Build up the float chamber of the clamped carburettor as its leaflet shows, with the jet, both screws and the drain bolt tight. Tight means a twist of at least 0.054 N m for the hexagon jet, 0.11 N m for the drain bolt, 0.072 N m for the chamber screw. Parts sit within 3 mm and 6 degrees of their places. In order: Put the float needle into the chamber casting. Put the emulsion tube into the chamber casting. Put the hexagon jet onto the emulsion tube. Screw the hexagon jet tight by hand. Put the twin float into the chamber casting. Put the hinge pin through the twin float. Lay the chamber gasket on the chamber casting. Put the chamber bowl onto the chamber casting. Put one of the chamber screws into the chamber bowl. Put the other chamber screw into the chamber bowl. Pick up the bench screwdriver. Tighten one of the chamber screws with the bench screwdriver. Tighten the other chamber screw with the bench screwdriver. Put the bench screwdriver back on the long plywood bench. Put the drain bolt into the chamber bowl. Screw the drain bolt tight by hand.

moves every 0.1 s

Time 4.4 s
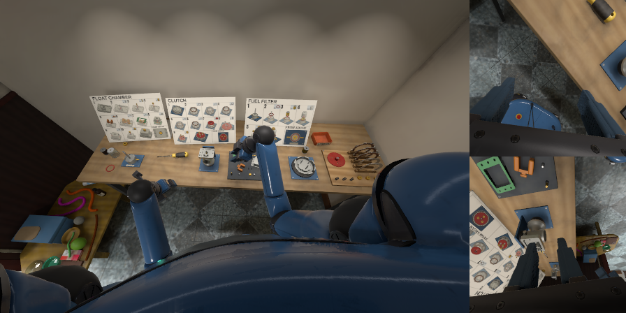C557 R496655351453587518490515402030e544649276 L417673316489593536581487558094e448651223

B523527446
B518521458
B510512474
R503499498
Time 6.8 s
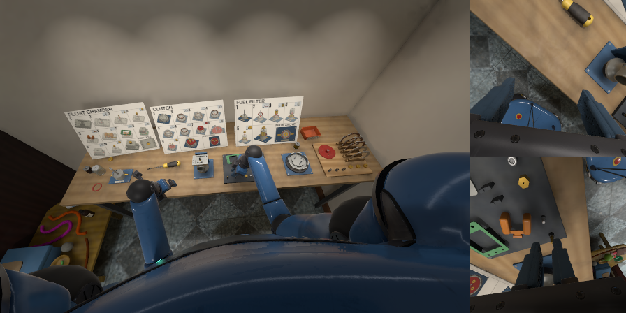C557 R496697349461592503491500400018e543650271 L416673316489593535581488558094e445651225

hold
R500500500
hold
R500500500500500500495
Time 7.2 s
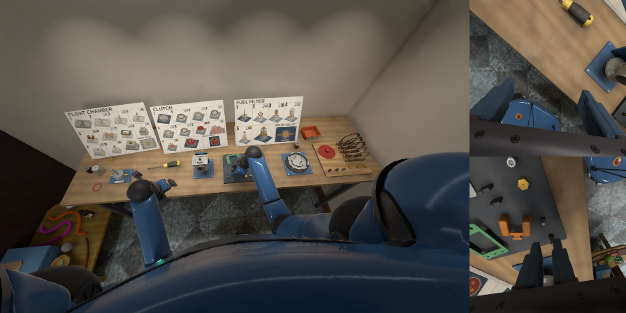C557 R496697349461592504491500400018e543650271 L416673316489593536581488558094e445651226

R501504501
R502507501
R501505500
R500502500500501500500
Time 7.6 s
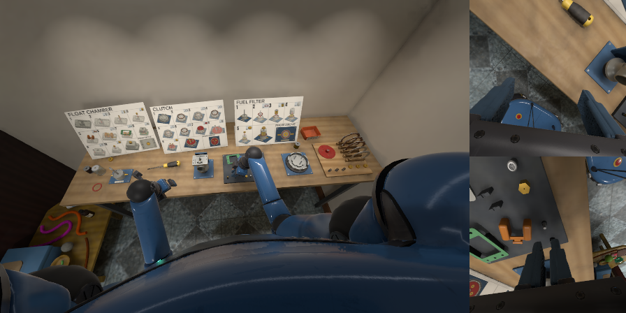C557 R496699349460592504491500400013e543650271 L416673316489593535581488558094e445651225

R500500500
hold
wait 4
R500501500
R500503500
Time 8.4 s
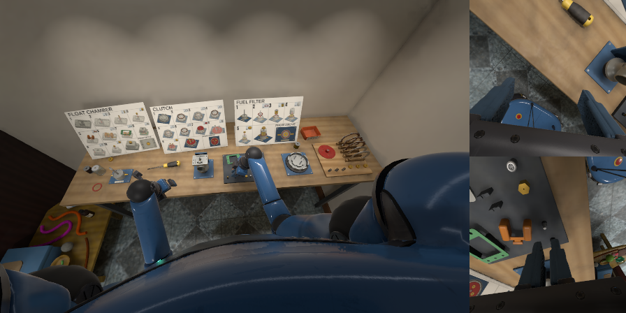C557 R496699350461592504490500401013e543650271 L416673316489593535581488558094e445651226

R500505500
R500505500
R500505499
R500505500
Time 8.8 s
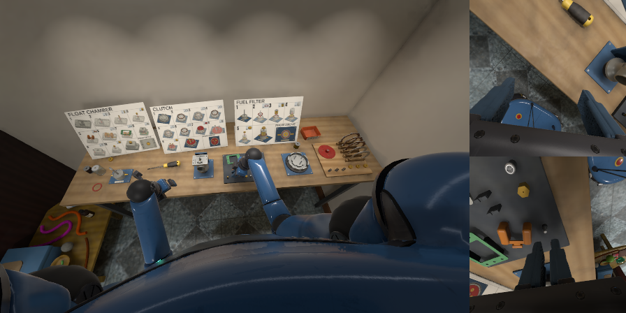C557 R496702349461592504490500401013e543650271 L416673316489593535581488558094e445651226

R500506500
R500505500
R500505500
R500505500
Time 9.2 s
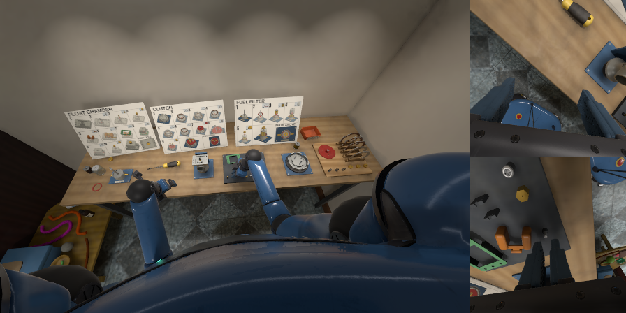C557 R496704350461592504490500401013e543650271 L416673316489593536581488558094e445651226

R500505500
R500505500
R500504499
hold
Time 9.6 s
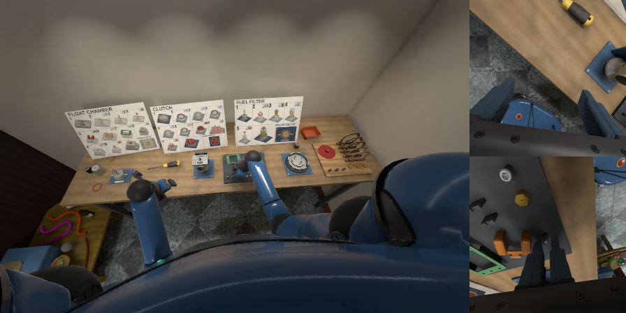C557 R496706350461592504490500401013e543650271 L416673316489593535581488558094e445651226

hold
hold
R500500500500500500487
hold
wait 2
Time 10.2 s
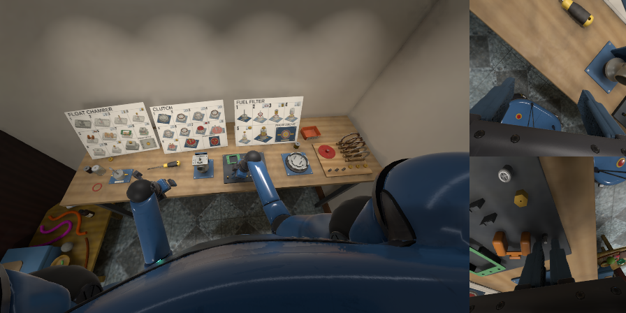C557 R496707349461592504490500401008e543650271 L416673316489593535581488558094e445651226

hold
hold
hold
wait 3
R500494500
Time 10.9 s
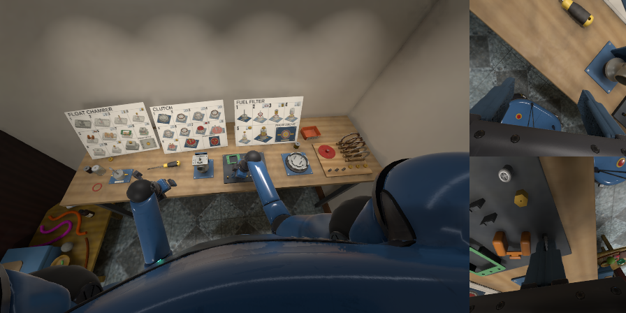C557 R496706349461592504490500401004e543650271 L416673316489593535581488558094e445651226

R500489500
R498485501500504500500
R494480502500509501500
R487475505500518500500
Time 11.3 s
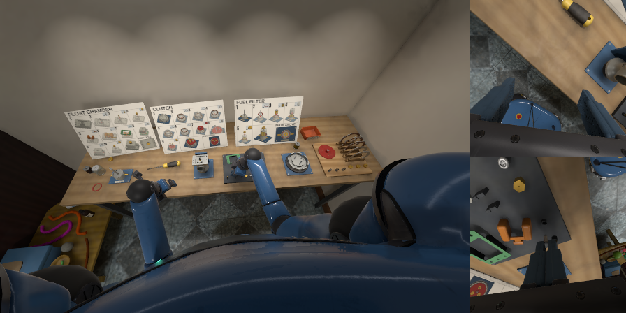C557 R494699350461592508480500402004e543650270 L416673316489593535581488558094e445651225

R478472508500525500500
R470470510500528500500
R466470511500528500500
R464470512500526501500
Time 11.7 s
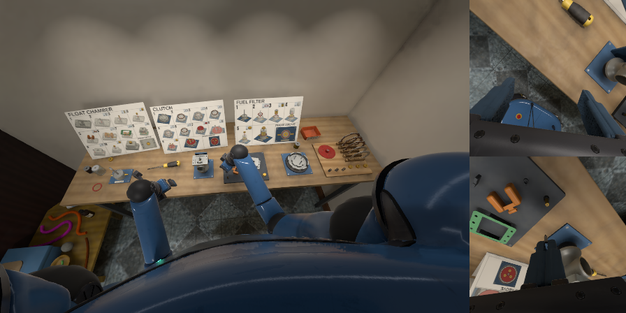C557 R481686355468592523442500419004e539649272 L416673316489593535581488558094e445651226

R463471511500525501500
R463472511500525501500
R462474511500526500500
R462477511499528500500
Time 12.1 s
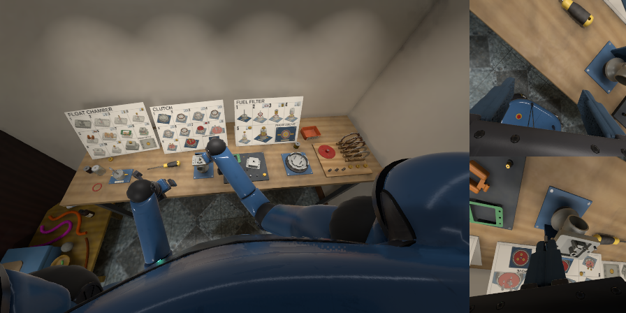C557 R467675359477592533418500443004e528646281 L416673316489593535581488558094e445651225

R463481511500529500500
R469489509500528500500
R476496507500526501500
R486505505500519501500
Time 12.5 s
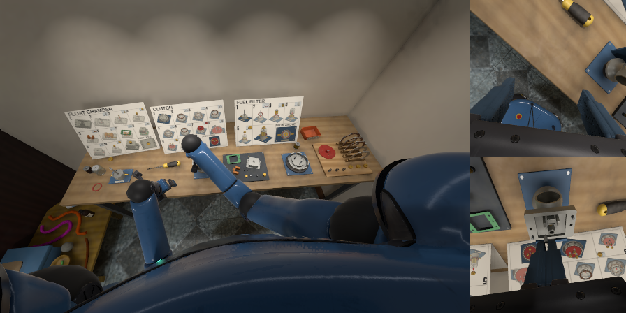C557 R452670364494592540401500485004e514638288 L417673316489593535581488558094e445651225

R493510502500511500500
R498507500500505500500
hold
hold
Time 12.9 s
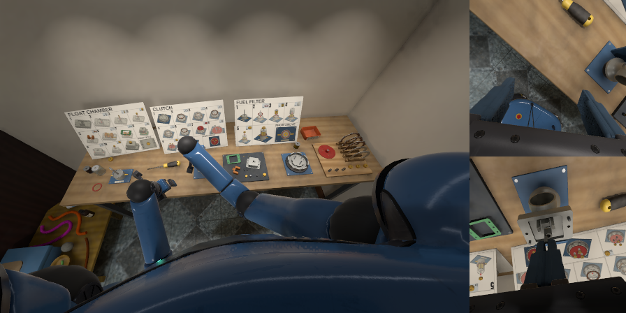C557 R451673364497592540400500492004e511637289 L416673316489593535581488558094e445651226

R500500500
R500501500
R499504500
R498508501
hold
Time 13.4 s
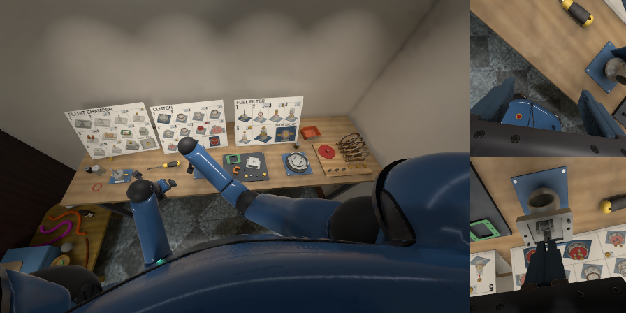C557 R451675364497592540400500492004e511637289 L416673316489593535581488558094e445651226

R500501500
hold
hold
R500500500
R500502500
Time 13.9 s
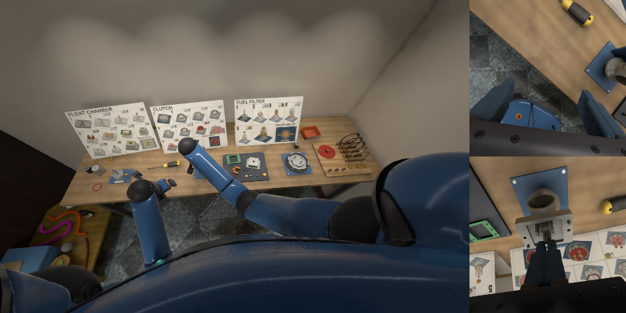C557 R450675364497592540400500492004e511637289 L416673316489593536581488558094e445651226

R500504500
R500505500
R500505499
R500504499
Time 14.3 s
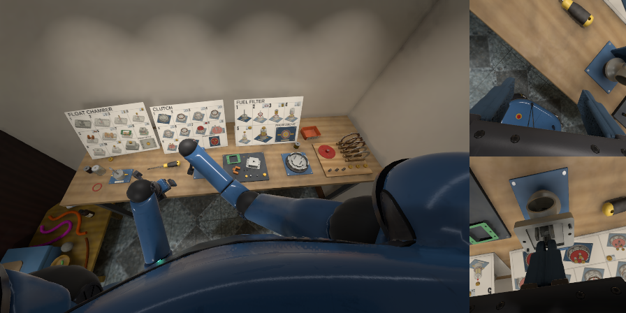C557 R450678364497592540400500492004e511637289 L416673316489593535581488558094e445651225

R500504500
R500504500
R500504500
hold
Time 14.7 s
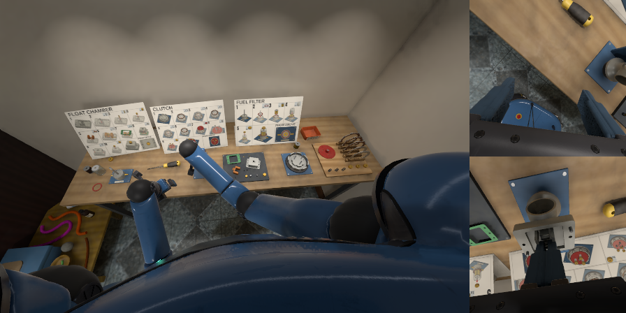C557 R450679365497592540400500492004e511637289 L416673316489593536581488558094e445651226

R500500500
hold
hold
hold
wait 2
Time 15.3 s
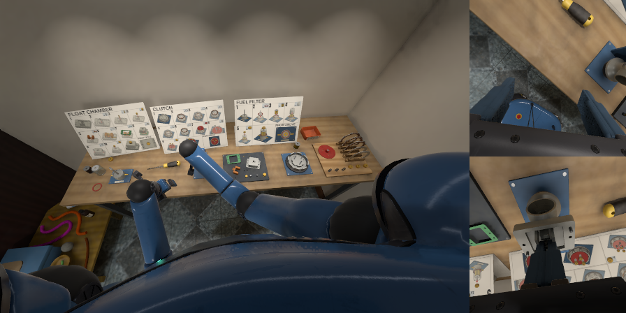C557 R450679364497592540400500492004e511637289 L416673316489593536581488558094e445651226

R500500500500500500514
R500500500500500500510
hold
hold
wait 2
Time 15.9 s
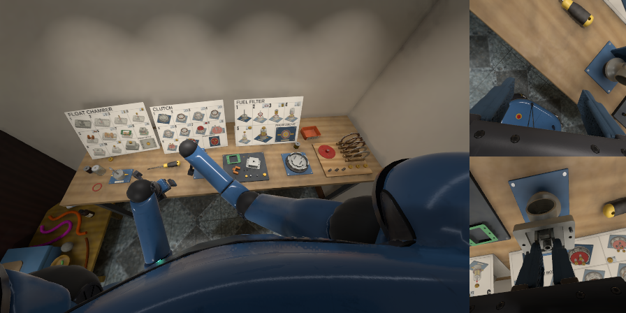C557 R450679364497592540400500492018e511637288 L416673316489593535581488558094e445651226

hold
R500499500
hold
hold
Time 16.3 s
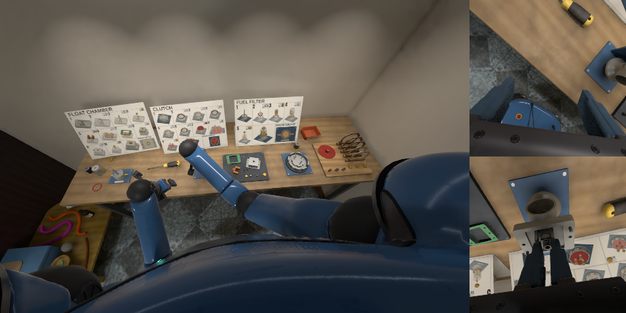C557 R450679364497592540400500492014e511637288 L416673316489593536581488558094e445651226

hold
hold
R502490499
R505482498
R518485494499500500503
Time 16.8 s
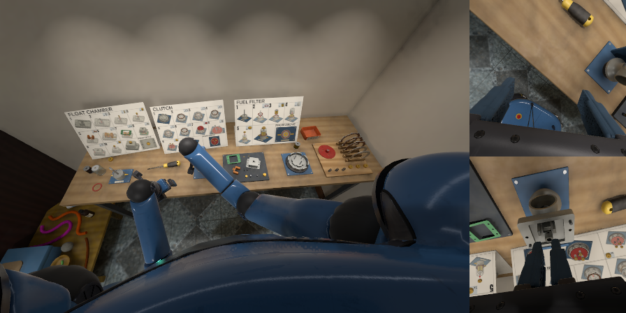C557 R452674364496592540400500492014e512637288 L416673316489593535581488558094e445651225

R532493489498500500506
R539504486498500500500
R541513485499501500509
R541519485499501499500
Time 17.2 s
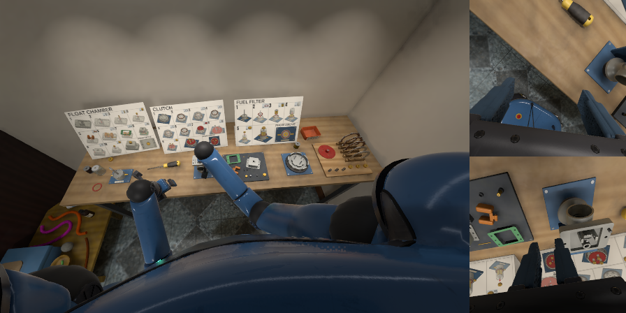C557 R469677357497593538400499492023e522644282 L416673316489593535581488558094e445651226

R539523487498500499500
R535527488
R532530488499500500500
R525532490
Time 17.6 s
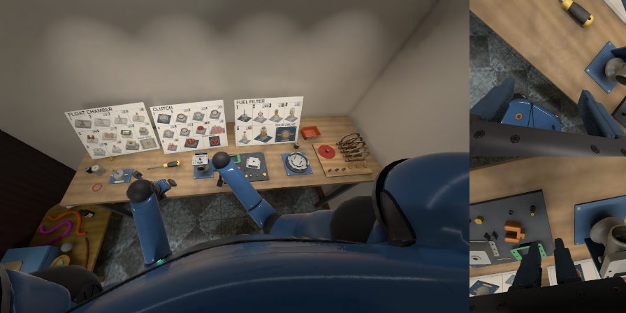C557 R484689352497593535400500492023e535649272 L416673316489593536581487558094e445651226

R518531493499500500500
R511526496
R504518499
R501509499
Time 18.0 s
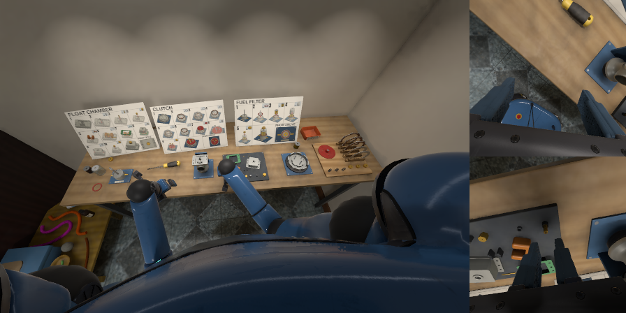C557 R488699351497594535400499492023e539650268 L416673316489593536581488558094e445651226

hold
R500500500
hold
R500500500500500500497
R500506500
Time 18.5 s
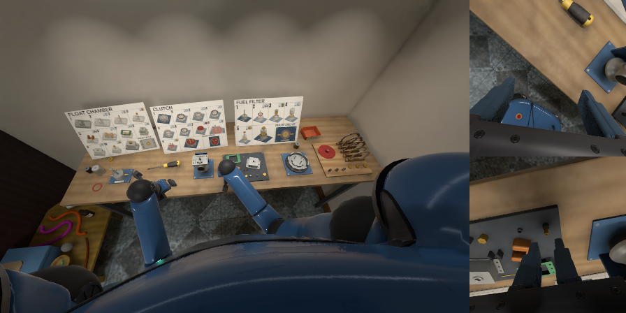C557 R488700351497594535400500492023e539650267 L416673316489593536581488558094e445651226

R499512500
R499513500
R499511500
R500507500
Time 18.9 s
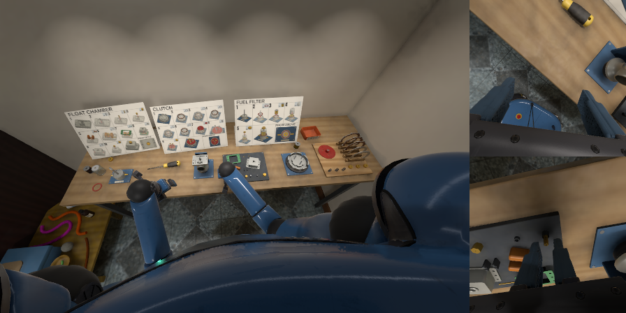C557 R488705351497594535400500492020e539650267 L416673316489593535581488558094e445651225

hold
hold
R500499499500501500480
hold
